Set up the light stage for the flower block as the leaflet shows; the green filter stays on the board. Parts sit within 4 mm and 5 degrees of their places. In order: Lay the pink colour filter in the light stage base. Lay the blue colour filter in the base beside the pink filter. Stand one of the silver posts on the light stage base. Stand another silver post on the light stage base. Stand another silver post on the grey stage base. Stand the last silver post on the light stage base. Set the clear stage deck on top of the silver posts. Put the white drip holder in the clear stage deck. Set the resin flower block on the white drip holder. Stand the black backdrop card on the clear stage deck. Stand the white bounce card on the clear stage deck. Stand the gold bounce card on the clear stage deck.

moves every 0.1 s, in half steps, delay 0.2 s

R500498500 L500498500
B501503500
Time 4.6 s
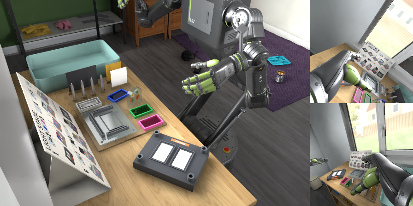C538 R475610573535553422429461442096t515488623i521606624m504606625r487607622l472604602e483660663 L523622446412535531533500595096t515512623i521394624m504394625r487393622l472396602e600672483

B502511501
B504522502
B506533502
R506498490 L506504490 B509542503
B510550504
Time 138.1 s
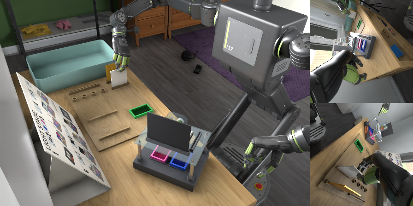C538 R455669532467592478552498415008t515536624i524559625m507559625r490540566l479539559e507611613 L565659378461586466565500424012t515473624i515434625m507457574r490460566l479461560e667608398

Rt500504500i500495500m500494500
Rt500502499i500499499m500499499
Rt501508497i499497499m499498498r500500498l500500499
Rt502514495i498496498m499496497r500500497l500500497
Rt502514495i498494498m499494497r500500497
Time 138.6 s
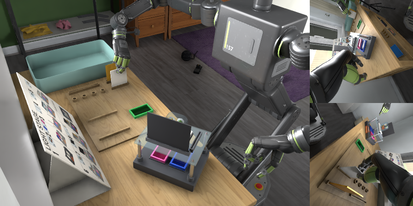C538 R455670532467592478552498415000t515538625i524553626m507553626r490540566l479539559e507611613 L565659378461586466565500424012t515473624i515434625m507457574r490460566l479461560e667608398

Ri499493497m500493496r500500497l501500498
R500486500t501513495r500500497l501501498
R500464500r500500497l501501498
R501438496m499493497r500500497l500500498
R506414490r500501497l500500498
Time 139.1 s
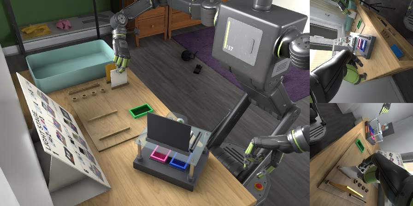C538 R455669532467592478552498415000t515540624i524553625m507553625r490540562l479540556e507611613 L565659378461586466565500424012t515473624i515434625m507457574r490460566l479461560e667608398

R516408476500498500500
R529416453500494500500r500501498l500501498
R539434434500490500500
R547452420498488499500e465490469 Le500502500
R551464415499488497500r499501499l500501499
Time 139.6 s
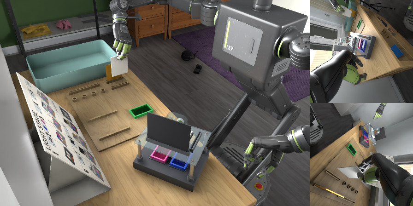C538 R459649526467592477554498416000t515540624i524553625m506553625r490541558l479541553e506609612 L565659378461586466565500424012t515473624i515434625m507457574r490460566l479461560e667608398

R554464414498488499500
R554468414498488499500
R554466414498488499500r500501499
R554468414498488499500e458482438
R554468414498488499500e459476430
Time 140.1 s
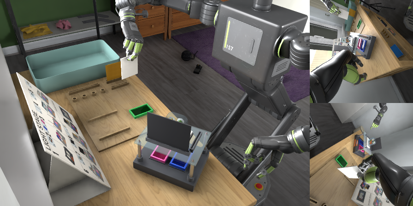C538 R473638504471592473563497422000t515540624i524553625m506553625r490542557l478542551e495607601 L565659378461586466565500424012t515473624i515434625m507457574r490460566l479461560e667608398

R553468416498488499500e462476427
R555466414498488499500e464478421
R555466416498488499500e469476415
R553466416496488499500e475474411
R553468416496488499500e481474413
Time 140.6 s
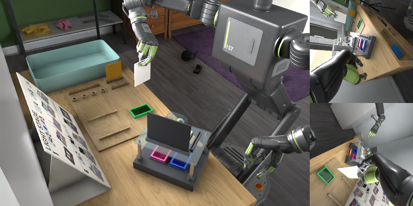C538 R487630480475592470571496430000t515540624i524553625m506553625r490542556l478542551e484601582 L565659378461586466565500424012t515473624i515434625m507457574r490460566l479461560e667608398

R555466416498488499500e487472409
R554466418498488499500e493474409
R554468418498488499500e499478405
R555466416496488499500e506476403
R555468416496488499500e512478404
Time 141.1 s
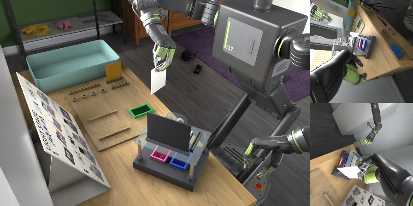C538 R502622457480592467579495439000t515540624i524553625m506553625r490542556l478542551e480594557 L565659377462586466565500424012t515473624i515434625m507457574r490460566l479461560e667608398

R554468418498488499500e520476407
R555466416498488499500
R555474416498488499500
R555488416496488499500
R550514423498490499500e537504418
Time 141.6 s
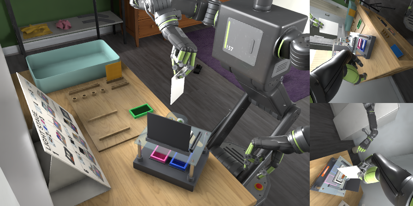C538 R517613433485592464585494448000t515540624i524553625m506553625r490542556l478542551e484588531 L565659377461586466565500424012t515473624i515434625m507457574r490460566l479461560e667608398

R544546433498490499500
R532570452
R517582474497496501500
R506574491
R502558501e496526499
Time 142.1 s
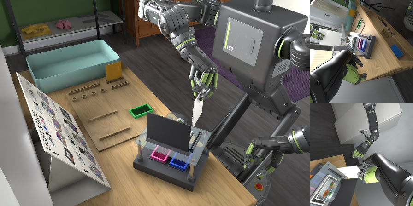C538 R529621413489592462590492456000t515540624i524553625m506553625r490542556l478542551e492592510 L565659377461586466565500424012t515473624i515434625m507457574r490460566l479461560e667608398

R500534504498500499500
R500512504
hold
hold
hold
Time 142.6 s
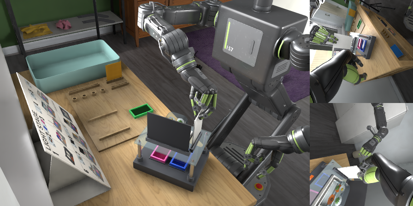C538 R530634411489592461590492457000t515540624i524553625m506553625r490542556l478542551e491599510 L565659378461586466565500424012t515473624i515434625m507457574r490460566l479461560e667608398

hold
hold
R500496504
hold
hold
R500498504
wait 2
R502502501
R502506501501498503500
R502508501
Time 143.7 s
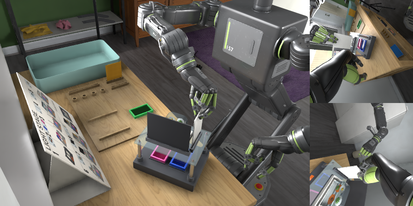C538 R530634412489591461590492457000t515540624i524553625m506553625r490542556l478542551e491598510 L565659378461586466565500424012t515473624i515434625m507457574r490460566l479461560e667608398

R501508503
R501510503
R500510504
R500512504
R499512504
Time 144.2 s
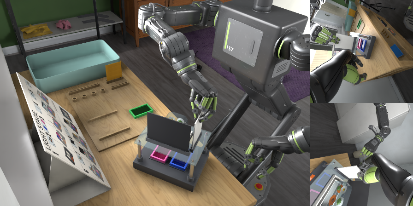C538 R530637411489592461590493458000t515540624i524553625m506553625r490542556l478542551e491600509 L565659377461586466565500424012t515473624i515434625m507457574r490460566l479461560e667608398

R501512503
R501512503
R501508503
hold
hold
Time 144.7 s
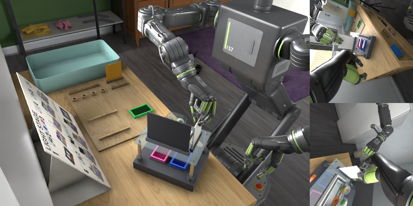C538 R530641411489592461590493458000t515540624i524553625m506553625r490542556l478542551e491602509 L565659378461586466565500424012t515473624i515434625m507457574r490460566l479461560e667608398

Rt501506498i499496499m500496498
R501498503t501500500i500499500m500499500
R501496503t500498500i500502500m500502500
R501492503t500496500i500505500m500505500
R500474504t500492500i500510500m500510500r500499502l500499501
R498454506r500497503l501498505
R489438522500502500500m500505500r500499506l500499503e496464516
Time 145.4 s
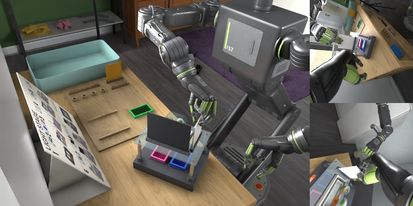C538 R530640411489592462590493458005t515536624i524556625m507557625r490542556l478542551e491602509 L565659377461586466565500424012t515473624i515434625m507457574r490460566l479461560e667608398

R477434541500504500500r500499504l501498504e486460535
R462460563499508502500r500500503l501498503e472476560
R453496580500510500500r500500502e463498576
R448514587500510500500r500500502l500500502e463508589
R448518589500510500500r500500502e469510589
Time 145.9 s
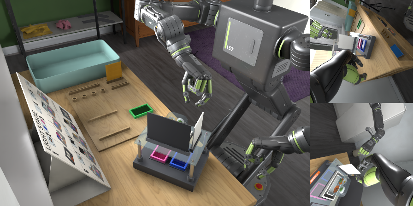C538 R524628421486591462588494454019t515530624i524564625m507564625r490540562l479539557e488594517 L565659378461586466565500424012t515473624i515434625m507457574r490460566l479461560e667608398

R448518587502512501500i499500500r500500502l500500502e476506594
R448518587502512501500r500500502e482508594
R448518587502510501500l500500501
R448520589502510501500
R448518589502510501500
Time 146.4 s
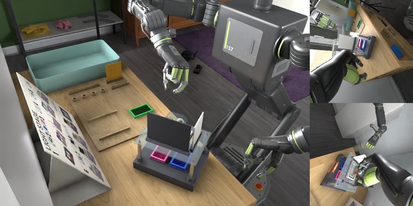C538 R510633444482591463583494445019t515530624i523564625m507564625r490540565l479538559e480597543 L565659378461586466565500424012t515473624i515434625m507457574r490460566l479461560e667608398

R448518589502510501500e507514591
R448518587502510501500e513512591
R448518587502512501500e519516589
R450518588502512501500e524520587
R448518587502510501500e529518585
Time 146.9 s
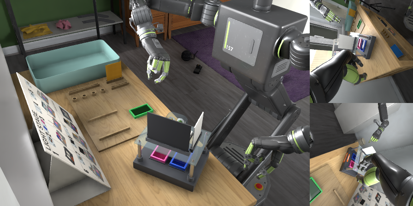C538 R495639468478591466577495437019t515530624i523564625m507564625r490540566l478539560e480602569 L565659378461586466565500424012t515473624i515434625m507457574r490460566l479461560e667608398

R448520589502510501500e534516582
R448520587502510501500e537514575
R449518585500512500500e539514569
R448518587502512501500e543508564
R450518588502510501500
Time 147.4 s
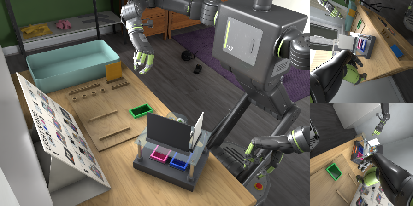C538 R481644491474591469570496429019t515530624i523564625m507564625r490540566l478539560e489606591 L565659378461586466565500424012t515473624i515434625m507457574r490460566l479461560e667608398

R448518587502510501500
R448520587502512501500
R449518585501512503500
R448518587501510503500
R448518587500510500500
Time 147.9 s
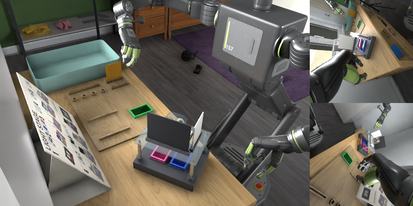C538 R466649514470591473562497422019t515530624i523564625m507564625r490540566l478539560e500609607 L565659378461586466565500424012t515473624i515434625m507457574r490460566l479461560e667608398

R448520587502512501500
R450520583502512501500
R451526580502510501500
R458534569502508501500
R475538542
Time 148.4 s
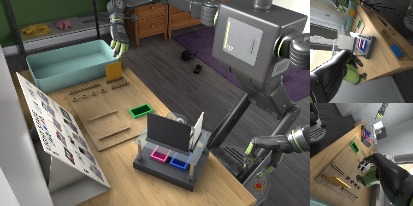C538 R452655538467591476554498416019t515530624i523564625m507564625r490540566l478539560e508609614 L565659378461586466565500424012t515473624i515434625m507457574r490460566l479461560e667608398

R492536516
R500524500
hold
hold
hold
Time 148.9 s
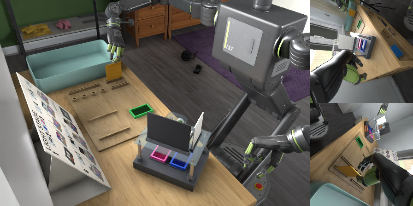C538 R447663545466591477552498415019t515530624i523564625m507564625r490540566l478539560e509610615 L565659378461586466565500424012t515473624i515434625m507457574r490460566l479461560e667608398

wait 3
R501498498
hold
hold
R501500498
hold
R501506498500502500500t500502500i500499500m500498500
R500520496t501507498i500497499m499496498r500500499l501501499
R502530494t500504500i500495500m500495500r500500501l501500500
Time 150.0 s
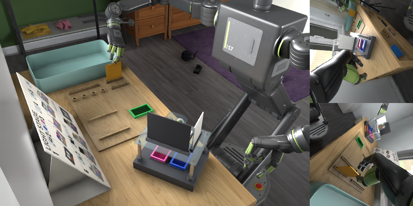C538 R447663544466591477552498414019t515530624i523564625m507564625r490540566l478539560e509610615 L565659378461586466565500424012t515473624i515434625m507457574r490460566l479461560e667608398

R501532496t500503500m500496500
R501526498i500496500m500497501r500500501
Rt500502500i500495500m500495500
Rt500503500i500495500m500495500
Ri500495500m500495500
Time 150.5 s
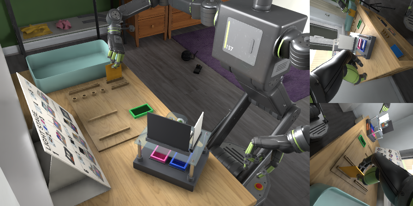C538 R447671543466591478551498414007t515535624i523557625m506557625r490540566l479539560e508610614 L565659378461586466565500424012t515473624i515434625m507457574r490460566l479461560e667608398

Rt500503501i500495500m500496500
Rt500499500i500499500m500499500
Rt500505498i499498499m500498498r500500499l500500499
Rt501511496i499496498m499496497r500500497l500500498
Rt501514495i499495497m499494497l501500497
